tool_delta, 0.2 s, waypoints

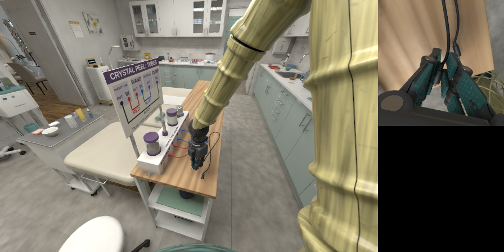R 43 534 422, 1 100 0, 61 -1 -79, 12. Base. Camera 623, 0 57 82, 100 0 0

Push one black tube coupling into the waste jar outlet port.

R475473499500499533488 B500500500
